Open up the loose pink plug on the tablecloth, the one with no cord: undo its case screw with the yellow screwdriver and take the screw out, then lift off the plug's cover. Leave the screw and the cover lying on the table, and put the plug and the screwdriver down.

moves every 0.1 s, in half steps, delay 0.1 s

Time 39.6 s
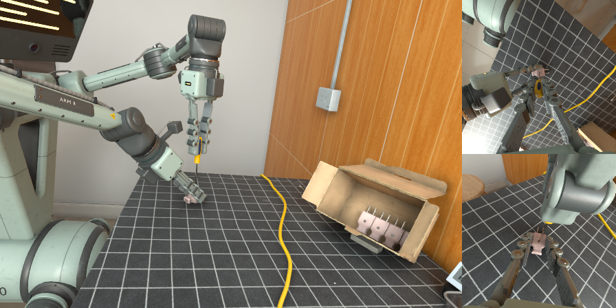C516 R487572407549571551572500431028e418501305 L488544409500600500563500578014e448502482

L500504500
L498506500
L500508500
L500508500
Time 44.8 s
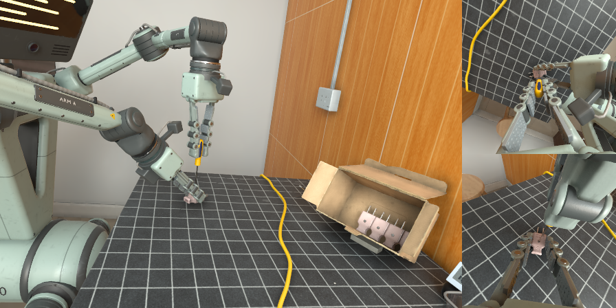C516 R487572407549571551572499431028e418501305 L489545408500600499432499427014e442489479

L501512504502380500500e484474491
L501512504502380500500e480472488
L499512504502382500500
L500512502502380500500
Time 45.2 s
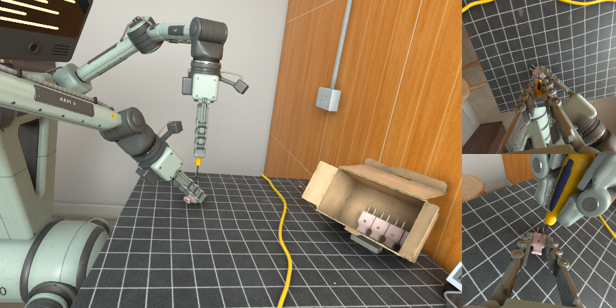C516 R487572407549571551572499431028e418501305 L489545408500600499515499401014e439484478

L498512502504380501500
L498512502502382500500
L498512502502382500500
L498512502502380502500e475476473
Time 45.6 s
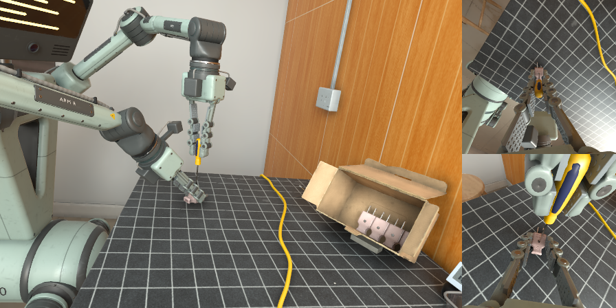C516 R487572407549571551572499431028e418501305 L488545409501600499592499460014e434479475

L498512500502384500500
L496512499502400500500
L498510498502422500500
L500504498502456500500
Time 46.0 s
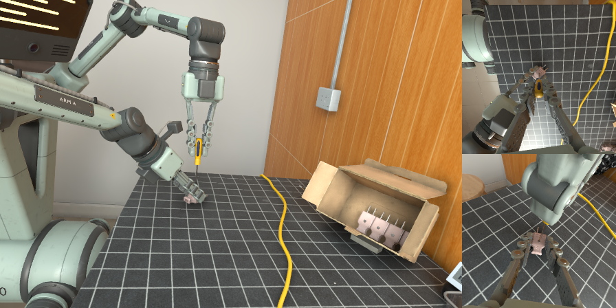C516 R487572407549571551572499431028e418501305 L488545409500600499593500537014e429474470

L500498500500490500500
L500494500500524500500
L500494500500554500500
L502498500500584500500
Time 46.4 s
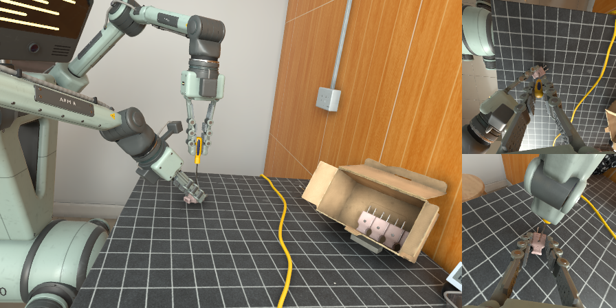C516 R487572407549571551572500431028e418501305 L488544409500600500594500535014e428473469

L504500501500606500500
L504500499500616500500
L502500498500618500500
L502500498500618500500
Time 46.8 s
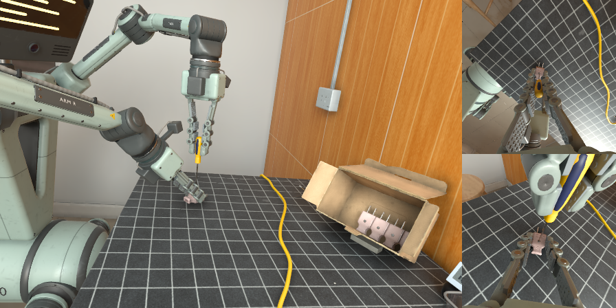C516 R487572407549571551572500431028e418501305 L488544409500600500595500468014e433478474

L502502498500618500500e518520510
L502502498500618500500
L500500498500618500500
L501500496500618500500
